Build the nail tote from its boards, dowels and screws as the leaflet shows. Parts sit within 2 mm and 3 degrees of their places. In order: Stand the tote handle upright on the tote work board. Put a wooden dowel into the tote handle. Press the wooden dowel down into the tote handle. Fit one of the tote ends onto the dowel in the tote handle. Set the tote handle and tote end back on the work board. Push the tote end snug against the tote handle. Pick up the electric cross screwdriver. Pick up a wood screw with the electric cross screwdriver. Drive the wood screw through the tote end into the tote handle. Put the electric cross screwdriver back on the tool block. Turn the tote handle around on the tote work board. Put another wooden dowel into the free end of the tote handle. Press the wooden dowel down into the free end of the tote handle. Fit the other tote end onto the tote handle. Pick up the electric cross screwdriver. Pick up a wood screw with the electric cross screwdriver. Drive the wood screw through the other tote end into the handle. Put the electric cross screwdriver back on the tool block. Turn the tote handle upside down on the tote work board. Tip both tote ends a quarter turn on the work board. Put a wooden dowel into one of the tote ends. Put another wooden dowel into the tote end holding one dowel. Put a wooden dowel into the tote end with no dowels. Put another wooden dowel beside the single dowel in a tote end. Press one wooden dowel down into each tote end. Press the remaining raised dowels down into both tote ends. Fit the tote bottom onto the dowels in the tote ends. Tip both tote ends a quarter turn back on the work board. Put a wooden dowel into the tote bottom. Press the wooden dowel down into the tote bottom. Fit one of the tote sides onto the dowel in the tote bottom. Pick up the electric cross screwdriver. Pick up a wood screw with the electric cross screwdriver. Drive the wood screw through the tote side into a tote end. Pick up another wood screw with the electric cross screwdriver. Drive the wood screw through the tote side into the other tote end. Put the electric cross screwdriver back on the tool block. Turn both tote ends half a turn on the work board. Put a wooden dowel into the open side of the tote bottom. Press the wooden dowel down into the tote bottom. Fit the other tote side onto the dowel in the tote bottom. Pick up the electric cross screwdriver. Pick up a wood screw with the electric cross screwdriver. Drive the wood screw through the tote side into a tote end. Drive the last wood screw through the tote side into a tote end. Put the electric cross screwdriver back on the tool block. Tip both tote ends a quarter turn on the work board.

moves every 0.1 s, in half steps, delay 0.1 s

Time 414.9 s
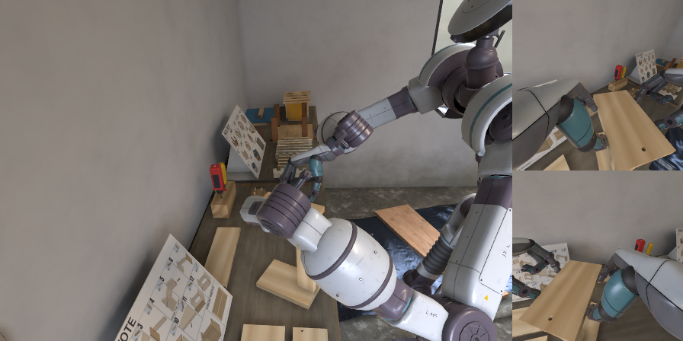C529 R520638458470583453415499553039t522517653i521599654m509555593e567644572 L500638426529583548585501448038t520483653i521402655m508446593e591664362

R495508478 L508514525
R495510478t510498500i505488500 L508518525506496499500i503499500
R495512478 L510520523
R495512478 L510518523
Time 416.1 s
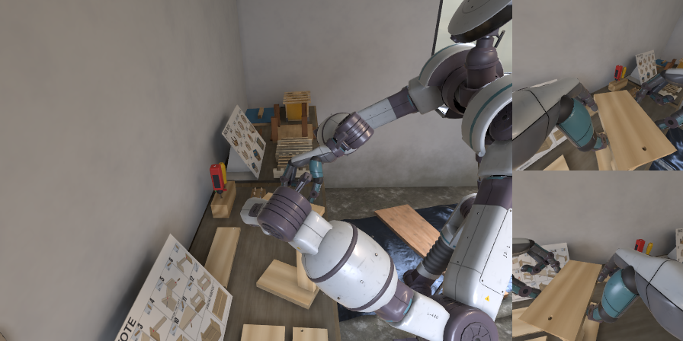C529 R520639458469583453415498553039t522517653i521598655m509555593e567645572 L500639425528583549585501448037t520481653i522401655m508446593e592665362

Li501500500
L508514525
R495510478
R496512479 L510516523t524490499
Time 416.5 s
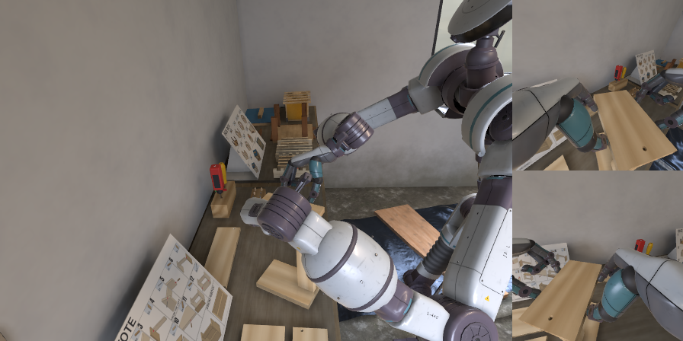C529 R520638458469583453415498553039t521517653i521598655m509555593e567645572 L500639426528583549585501448038t521482653i522402654m508446593e592665362

R495514481
Ri505488499 L510516523
hold
hold
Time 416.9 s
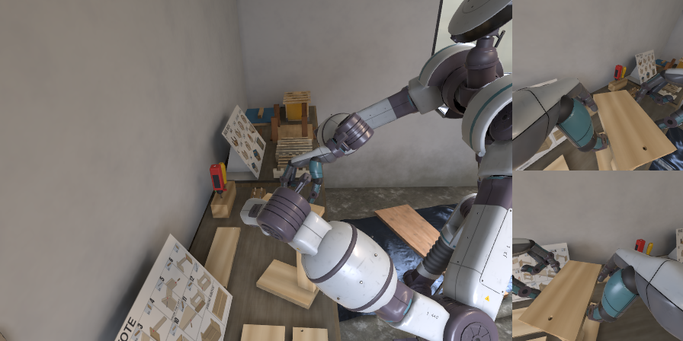C529 R520639458469583453415498552039t521517653i522598655m509555593e567645572 L500639425529583549585501448038t521482653i521402654m508446593e592665362

R496508479 L508512525i502500501
R496504479 L510508526
R496502479t510500500 L510506526
R496500479 L511504524
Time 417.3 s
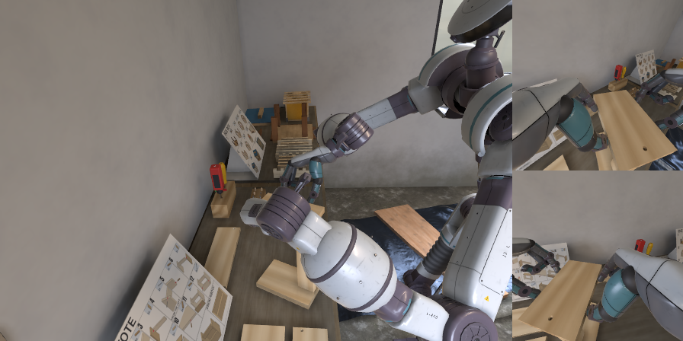C529 R520639458469583454415498553039t521517653i522598654m509555593e567645572 L500639426529583549585501448038t521483653i521402655m508446593e591665362

R496500479
Li502498501
Rt512501500
Lt524489498
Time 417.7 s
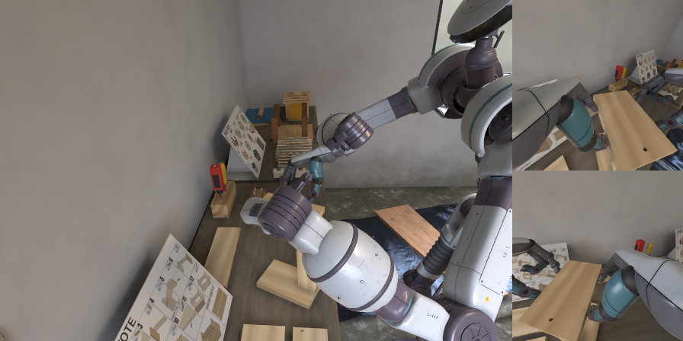C529 R520639458469583454415498553039t519517653i521598654m509555593e567645572 L500639426528583549585502448038t521483653i521403655m508446593e592665362

Rt513501500 Li502497500
R498502480t514499501i506490500 L507506521t524491498i502495500
R500502484 L505506517t525491498
R503500490t513498501i506490500e502500507 L503504513i503494500
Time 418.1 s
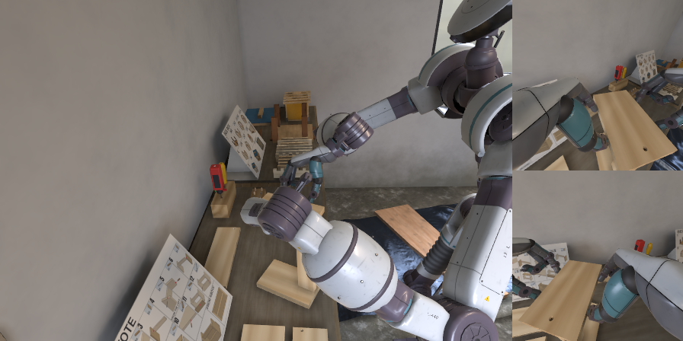C529 R520639458470583454415498553039t520517653i521599654m509555593e567645572 L500639426528583549585502448038t521483653i521403655m508446593e592665362

R505500497e504500511 L502504507t524491498i502494500
R509498502496496502500i505490500e506500515 L499500502
R511498506t511497500i503492500 L495500493
R511496512t510497500i502497500 L492498488t515491499i499502500
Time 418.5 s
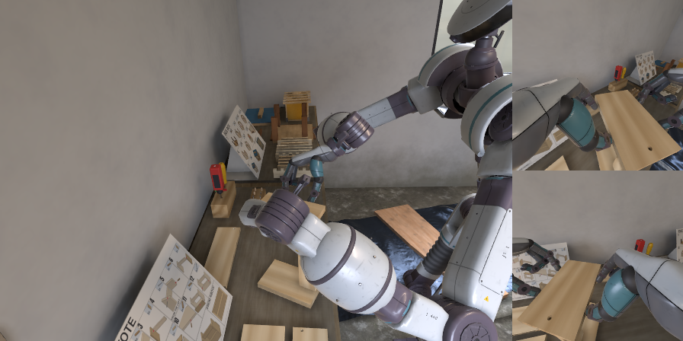C529 R521639459470583453414498551037t523516654i525593655m509555593e568644574 L499639425529582549585502447040t531482653i523397655m508446593e591665362

R512494514i500500499 L491498485t511495499i498503500
R510496513t503499500i500502500 L494496488t508499499
Rt494501500i497507500 L496498492t488506501i499502500
R500502503t491501499i496508500 Lt483508502
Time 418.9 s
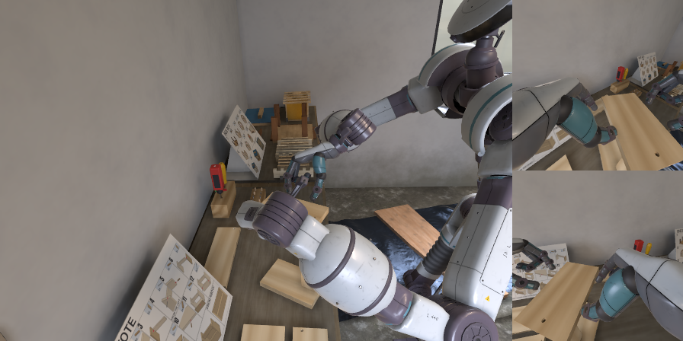C529 R523637462470582452414498551039t532514654i526593655m509555593e569645577 L498638422528582550586502449033t544476652i521399655m508446593e591664361

Rt491501500i496506500 Lt481507501
L500502500t488504500
hold
hold
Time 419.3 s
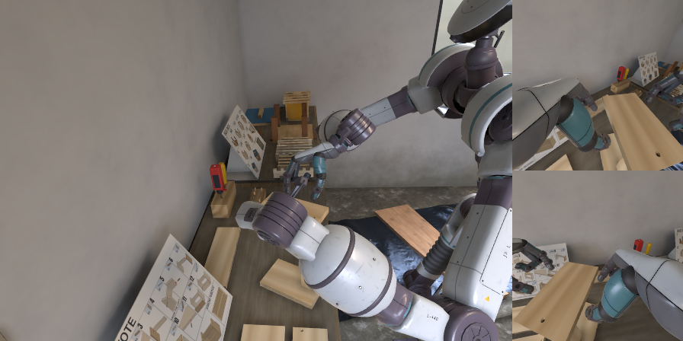C529 R523638462470582452414498551042t522515654i522600655m509555593e569645577 L497638422528582550586502449040t523484653i521400655m508446593e591664361

hold
L502502501t499500500
hold
hold
hold
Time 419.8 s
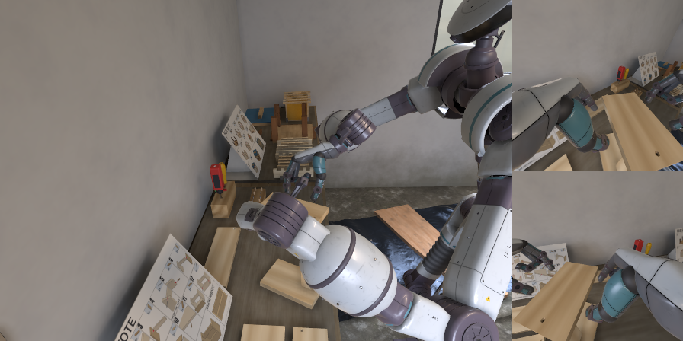C529 R523638462470582452414498551042t522515654i522600655m509555593e569645577 L498639422528582550586502449041t521484653i521400655m508446593e591664361

R504498508 L496500492
R508494519 L493500484
R500490538503498500500 L490504474504500498500
R486492556507496498500t500499500i500502500e513478554 L494514469509500495500t500502500i500498500
R459498570511494496500t500495500i500505500e517468568 L508532471520502488500t500505500i500495500
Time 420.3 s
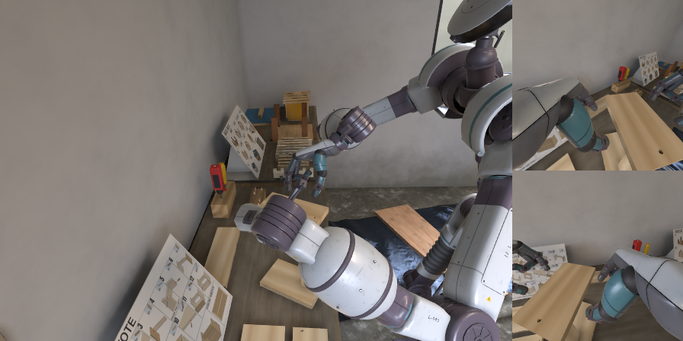C529 R524636465470582452414498551042t522515654i522600655m509555593e571644580 L496639419528581551586502449041t521484653i521400655m508446593e591663360

R439502576512492494500t500492500i500509500e521462573 L526550477530502478500t500508500i500492500
R423506579515490494500t500491500i500509500e522462572 L538568484540504473500
R419508581515488494500e521462566 L540582489545504470500
R416508582515488494500e520462558 L533592494549504468500
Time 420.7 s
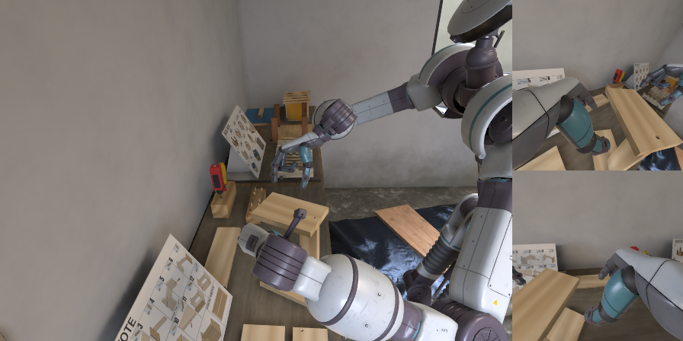C529 R513637480475587458411497546052t522508654i521608655m509555593e574637594 L501647415538566565586501448051t521491653i521393655m508446593e598670363

R415506583515490494500e517460549 L528594494550504466500
R415508583517490495500e515462543 L524598496549504468500
R415512583517490495500e511466534 L525600497546504468500
R416510582517490495500e507468529 L526586506543504473500
